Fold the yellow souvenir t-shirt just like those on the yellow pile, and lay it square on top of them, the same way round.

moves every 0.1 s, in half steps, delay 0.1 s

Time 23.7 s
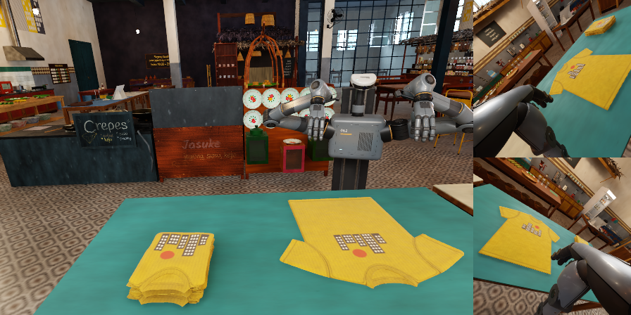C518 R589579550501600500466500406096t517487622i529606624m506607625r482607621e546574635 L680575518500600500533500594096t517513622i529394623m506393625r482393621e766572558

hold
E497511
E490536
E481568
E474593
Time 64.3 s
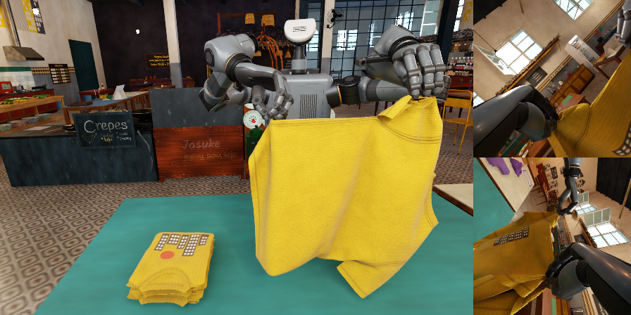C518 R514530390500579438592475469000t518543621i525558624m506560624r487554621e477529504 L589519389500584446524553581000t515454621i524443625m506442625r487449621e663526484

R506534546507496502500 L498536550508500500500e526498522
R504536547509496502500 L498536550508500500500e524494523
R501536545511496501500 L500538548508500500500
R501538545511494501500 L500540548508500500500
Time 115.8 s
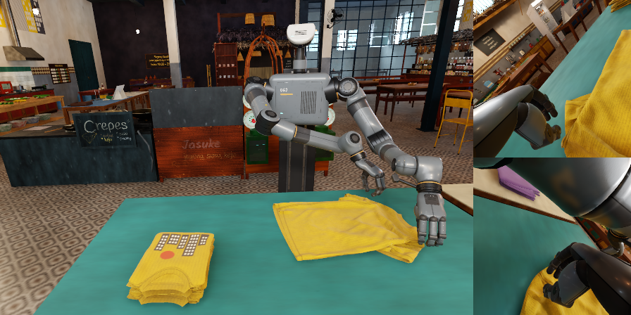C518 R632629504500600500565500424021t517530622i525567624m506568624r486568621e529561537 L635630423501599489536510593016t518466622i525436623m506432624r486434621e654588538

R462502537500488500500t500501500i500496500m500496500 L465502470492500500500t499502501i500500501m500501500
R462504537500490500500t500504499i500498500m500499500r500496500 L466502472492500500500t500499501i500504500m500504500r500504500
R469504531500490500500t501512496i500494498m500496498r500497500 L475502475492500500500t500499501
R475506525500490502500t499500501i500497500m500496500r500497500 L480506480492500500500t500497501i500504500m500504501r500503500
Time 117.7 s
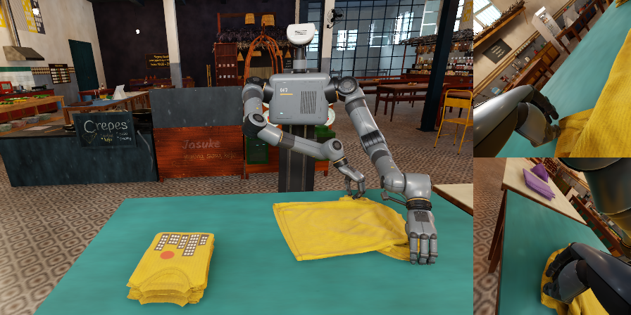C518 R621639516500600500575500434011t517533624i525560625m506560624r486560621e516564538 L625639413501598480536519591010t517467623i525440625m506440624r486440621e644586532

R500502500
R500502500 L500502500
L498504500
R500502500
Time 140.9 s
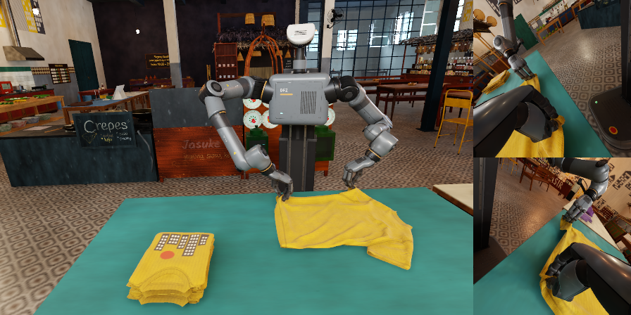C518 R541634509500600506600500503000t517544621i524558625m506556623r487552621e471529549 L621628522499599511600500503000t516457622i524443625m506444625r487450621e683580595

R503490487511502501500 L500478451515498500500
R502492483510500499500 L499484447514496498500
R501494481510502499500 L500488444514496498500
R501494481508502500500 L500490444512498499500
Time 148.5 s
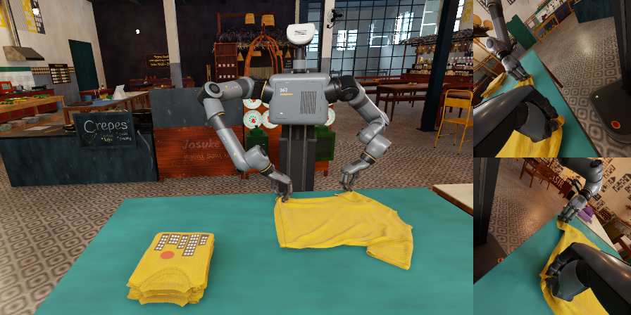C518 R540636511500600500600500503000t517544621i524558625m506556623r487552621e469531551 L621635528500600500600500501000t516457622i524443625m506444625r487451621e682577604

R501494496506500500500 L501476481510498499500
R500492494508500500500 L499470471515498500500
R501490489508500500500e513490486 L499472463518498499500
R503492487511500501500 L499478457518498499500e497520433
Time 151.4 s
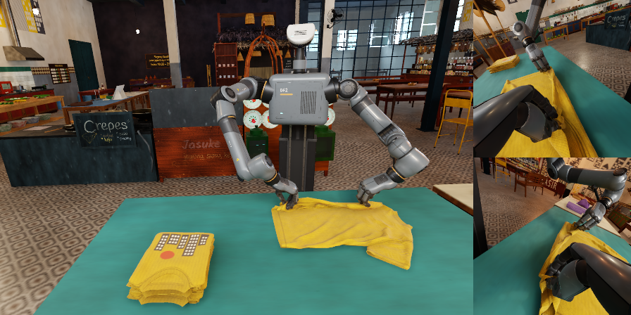C518 R542634494499597524600501498000t517544621i524558625m506556623r487552621e485535539 L620628484500593537600497507000t516457622i524443625m506444625r487451621e672583549

R499506488 L500506477
R499506488 L498506478
R501506487 L498506478
L498504486
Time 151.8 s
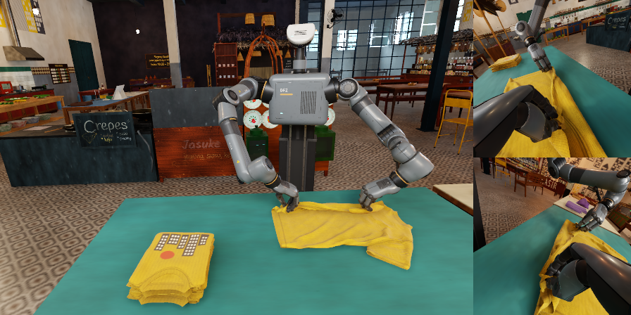C518 R542636491500597524600501498000t517544621i524558625m506556623r487552621e487538538 L620630479499592538600498508000t516457622i524443625m506444625r487451621e669582544

hold
hold
hold
hold
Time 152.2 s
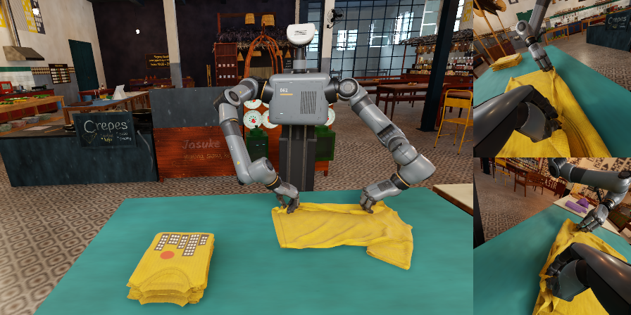C518 R542636490499597524600501498000t517544621i524558625m506556623r487552621e488538538 L620631478499592538600498508000t516457622i524443625m506444625r487451621e668582543

hold
hold
R498498500t505526487
R498498499t503518492i499484494m500495498r500502500
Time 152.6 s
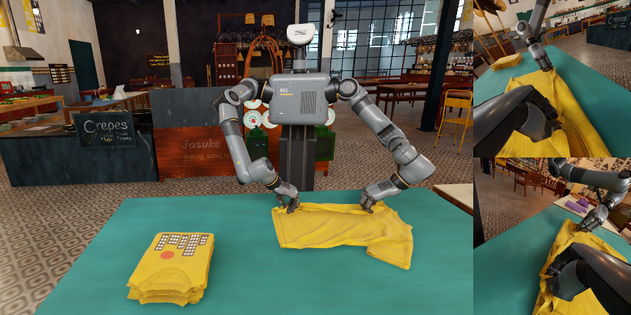C518 R542636490499597524600501498000t517544621i524558625m506556623r487552621e488538538 L620631478499593538600498508000t516457622i524443625m506444625r487451621e668582543

R498498499t501501500i500496498m500502500r499507500 L500500500
R498498499t500491503i500501500m500503501r499508500
R498498499t500483503i501508500m500510501r499508499
R498498499t500488502i500504500m500504501r500503500
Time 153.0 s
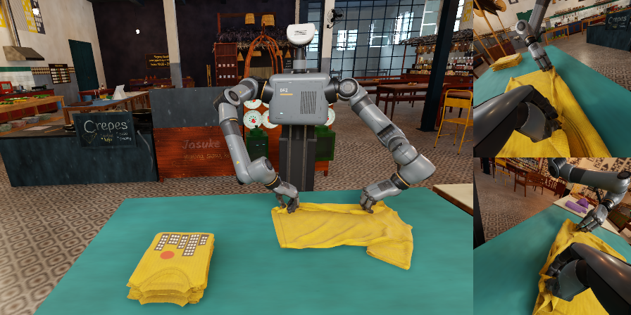C518 R542636490499597524600501498003t517539623i525558625m506558624r486559621e487538538 L620631478499593538600498508000t516457622i524443625m506444625r487451621e668582543

R498498499t500490500i501507500m500506500r499507500
R498498499t500492500i501508500m500508500r499510500
Rm500507500
hold
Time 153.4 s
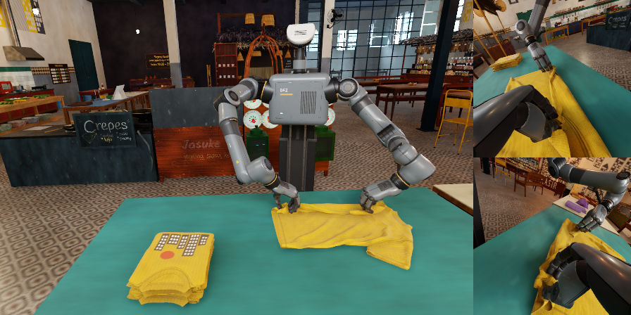C518 R541635489499597524600501498026t517525624i525568625m506568624r486568621e487538538 L620631478499593538600498508000t516457622i524443625m506444625r487451621e668582543

Ri500501500
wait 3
R500498502
hold
hold
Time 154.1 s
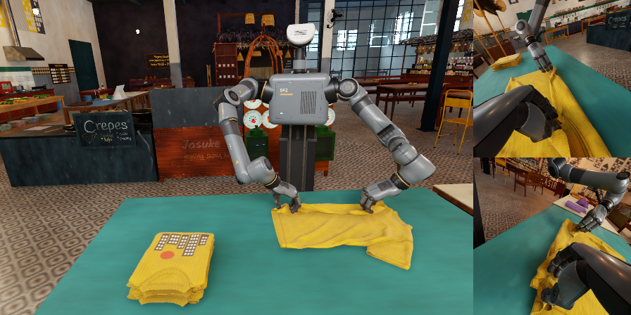C518 R541635490499597524600501498031t517523624i526571625m506570625r485571621e487538538 L620631478499593538600498508000t516457622i524443625m506444625r487451621e668582543

hold
R500488500498500499500
R502476501494500500500
R505462503490500501500
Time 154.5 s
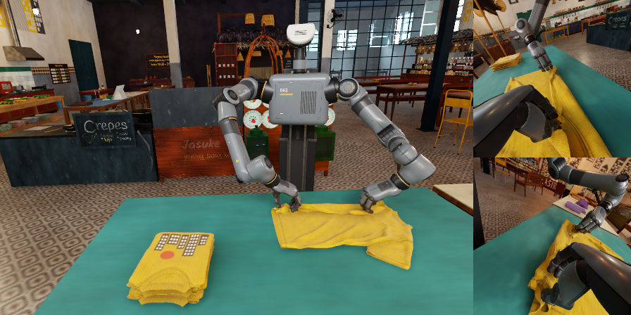C518 R542633489500597522600501498031t517523624i526571625m506570625r485571621e487537538 L620631478499593538600498508000t516457622i524443625m506444625r487451621e668582543

R509458504487500499500t500502500r500498500
R517470502487502499500i500498500m500499500
R525488502489502499500t500503500i500497500m500497500
R538498503492502500500t500505499m500499500r500498500
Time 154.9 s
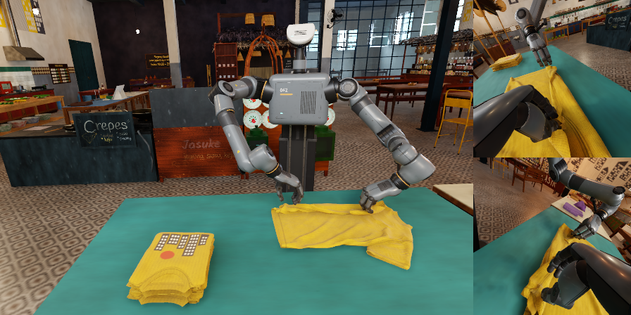C518 R544627490500599513600500497029t517524624i526570625m506570625r485569621e482530540 L620631478499593538600498508000t516457622i524443625m506444625r487451621e668582543

R549500504494502500500t501512497i500494499m500497499r500497500
R561498503494502500500t500502500i500499500m500499500
R567498503492502500500t501508498i500495499m500497499r500496500
R571500504492500500500t500496501i500499500m500499500r500499500
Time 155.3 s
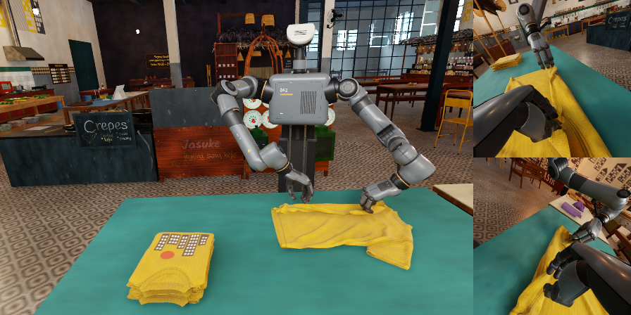C518 R556626490500600508600500495019t517531623i525566624m506567624r486566621e485529539 L620631478499593538600498508000t516457622i524443625m506444625r487451621e668582543

R573500504492500500500t500500501i500496500m500496500r500496500
R573500502492502500500
R571500502494502500500t500502501m500496501r500497500
R567502503496502499500t500506499i500497500m500499500r500498500
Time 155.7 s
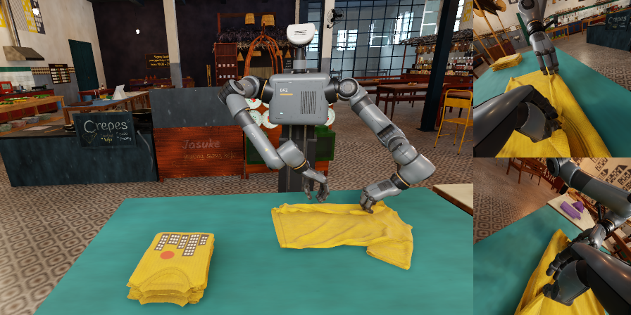C518 R572627490500600502600500495015t517531624i525562624m506563624r486563621e493529535 L620631478499593538600498508000t516457622i524443625m506444625r487451621e668582543

R567506503496502499500t501514496i499493498m500496499
R565514504498502499500t500501500i500501500m500499500
R559522503t500504498i500498499m500497499
R537528501500502500500t499493502i500503501m500500501
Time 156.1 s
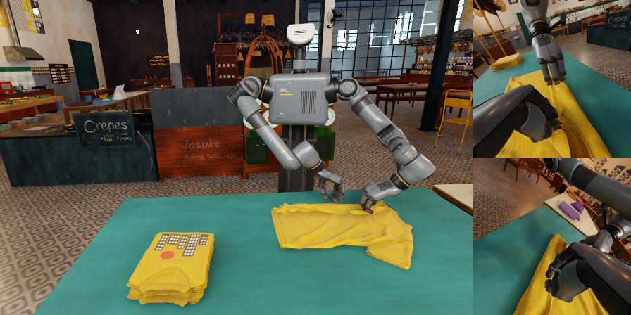C518 R586629491500600501600500493004t517539622i525559624m506561624r486561621e503531532 L620631478499593538600498508000t516457622i524443625m506444625r487451621e668582543

R516530500i500501501
R502528501
R499524502
hold
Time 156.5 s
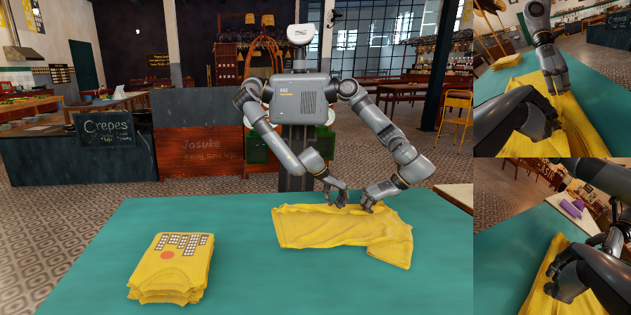C518 R590635491500600501600500492010t517534623i525560625m506561625r486561621e508536531 L620631478499593538600498508000t516457622i524443625m506444625r487451621e668582543

R500504500
hold
hold
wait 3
R500502502
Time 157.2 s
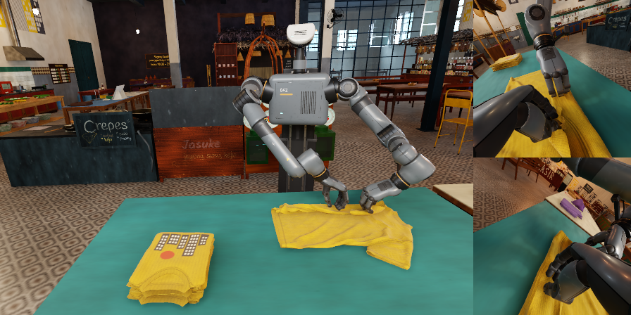C518 R590636491500600501600500492010t517534623i525560625m506561625r486561621e508538531 L620631478499593538600498508000t516457622i524443625m506444625r487451621e668582543

hold
R500504500
R500504500
R500504500
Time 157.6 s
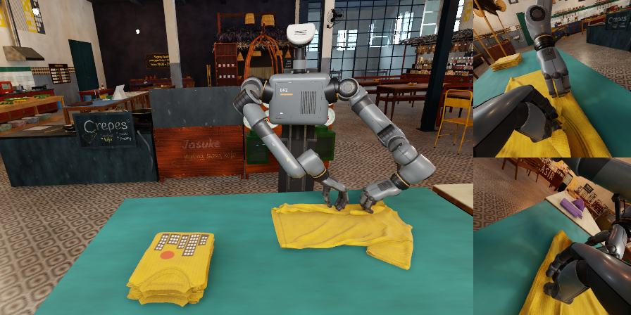C518 R590637491500600501600500493010t516534623i525560625m506561625r486561621e508538531 L620631478499593538600498508000t516457622i524443625m506444625r487451621e668582543

hold
R500502500
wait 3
R500502500
hold
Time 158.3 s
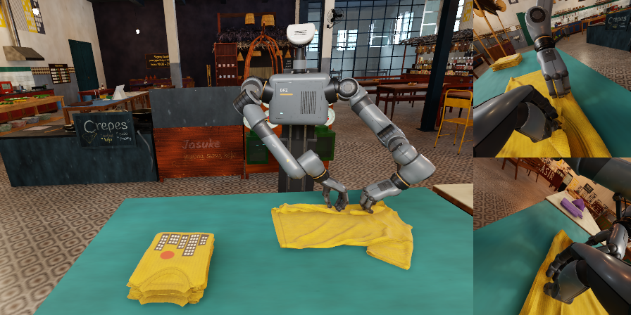C518 R590638491500600501600500493010t516534623i525560625m506561625r486561621e508539531 L620631478499593538600498508000t516457622i524443625m506444625r487451621e668582543

R500502502
R500502502
R500504500
R500504500
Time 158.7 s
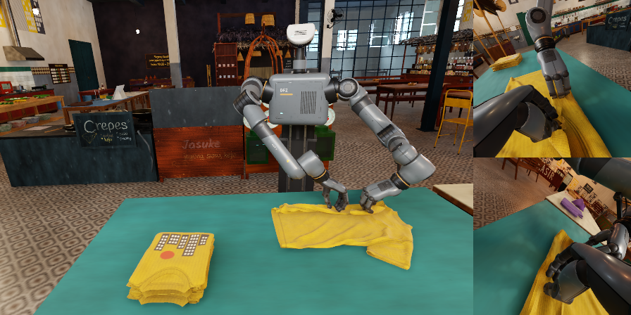C518 R590638491500600501600500493010t516534623i525560625m506561625r486561621e508539531 L620631478499593538600498508000t516457622i524443625m506444625r487451621e668582543

R500504500
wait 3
Rm500500499
R500502500i500501500
Rt501499500 L500500498
L500500494
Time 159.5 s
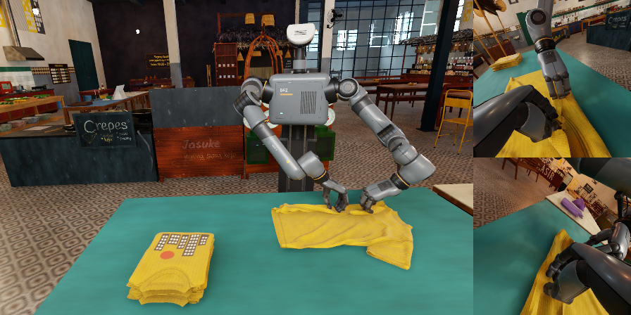C518 R590639491500600501600500493010t516533623i525560625m506560624r486561621e509540531 L620631478499593538600498508000t516457622i524443625m506444625r487451621e668582543

L501500487502500500500
R500502500 L499500482504500499500
Rm500501501 L500502475506500499500
L501502471506500499500
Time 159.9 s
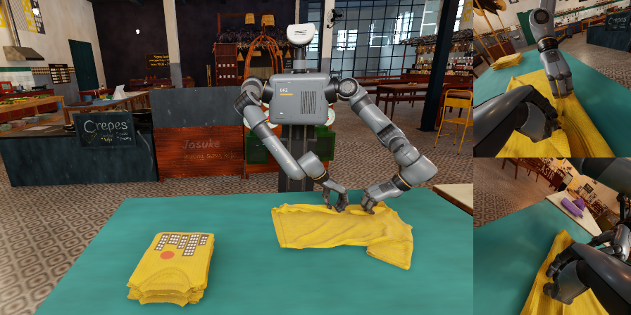C518 R590639491500600500600500493011t517533623i525560624m506560624r486561621e509540531 L620631475499592539600498508000t516457622i524443625m506444625r487451621e666582540

L501502471504500499500
R500502500i500501501 L501502471504500499500
Rt500499501 L501504471506500499500
L500504469
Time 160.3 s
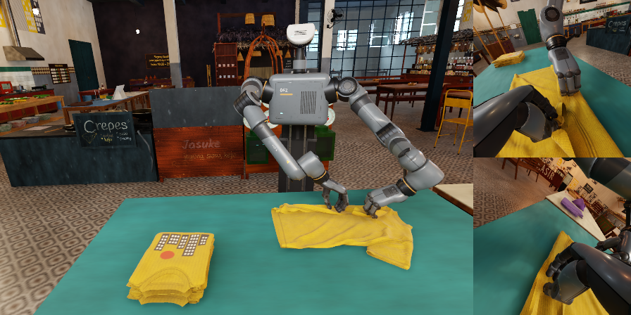C518 R590639491500600500600500492011t517533623i525560625m506561625r486561621e509540531 L620631469500590543600497508000t516457622i524443625m506443625r487451621e661579533

L501506471502500500500m500512494
L500506475502500501500
Rt499499500 L501504479502500500500
L500502484502500500500
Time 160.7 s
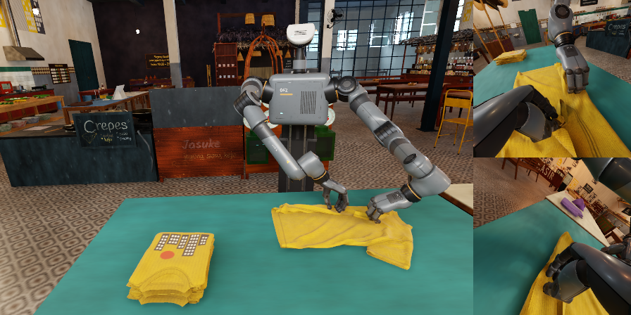C518 R590639491500600500600500492011t517533624i525560625m506561625r486561621e509540531 L620632463499589546600497507000t516456622i524443625m506443625r487451621e655576526

Ri500501500m500499501 L500502492
L501502496
Rm500499500
hold
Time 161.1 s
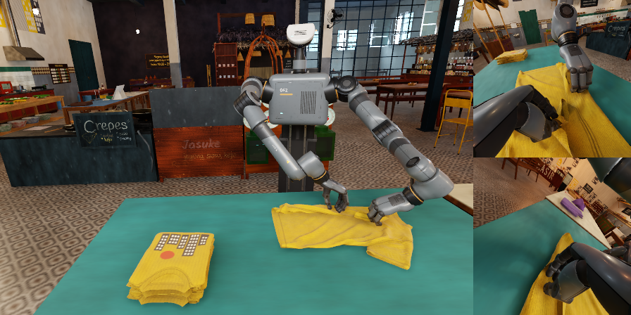C518 R590639491500600500600500492010t517534624i525561625m506561625r486561621e509540531 L620633461499588547600497507000t516456622i524443625m506443625r487451621e652574523

hold
Ri500501500
Rt500498500 L500500502
L501502506496500499500
Ri500501500 L502504510494500500500
Rm500500499 L503506514490498501500
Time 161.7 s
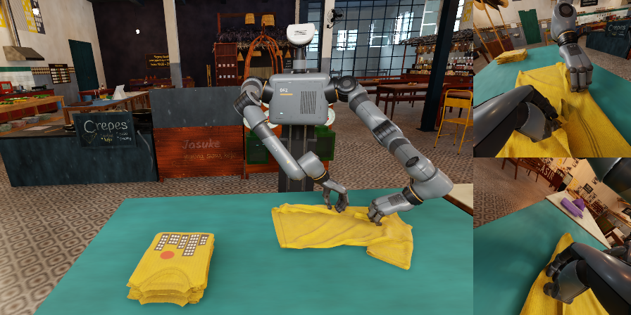C518 R590639491500600500600500492011t517533623i525561625m506560625r486561621e509540531 L620633462500589546600496507000t516456622i524443625m506443625r487451621e654575524

L504506517487498499500
L505506521487500499500
Rt501499500m500501500 L505506526487500499500
Ri500500499 L503504526488500501500
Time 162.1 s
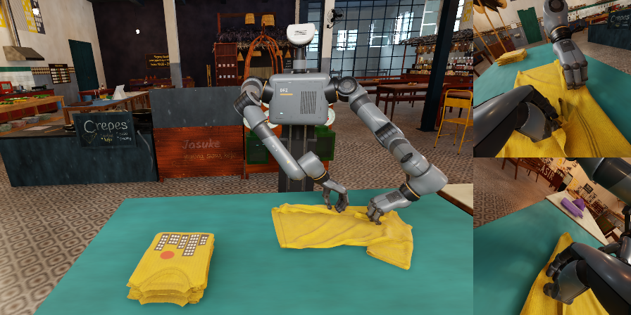C518 R590639491500600500600500493011t516533623i525561625m506560624r486561621e509540531 L621635465500593538600497508000t516456622i524443625m506443625r487451621e660579531

L504502524490500501500
Rr500499500 L504502522492500500500
Rt500506499i500497500m500499500r500495500 L501502518494500500500
R498502500t501513496i499493499m500497499 L502500514494500501500
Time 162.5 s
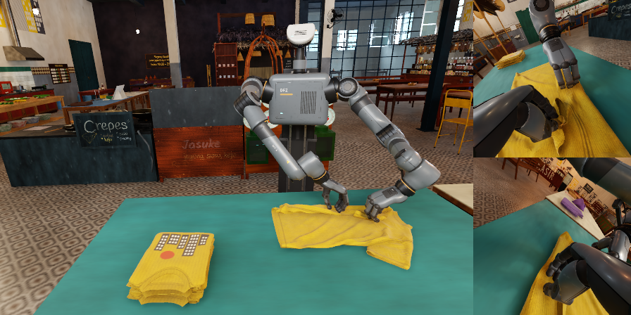C518 R590639491500600501600500493011t517533623i525561624m506561624r486561621e509540531 L622636470500595530600497508000t516456622i524443625m506443625r487451621e666582540

Rt502519493i499490497m500495498 L500500508
R500502500t502513495m500496499r500498500 L501502504
R500502500t501503499i500498499m500499500
R500502500t500498501i500499500m500501501 L500500500
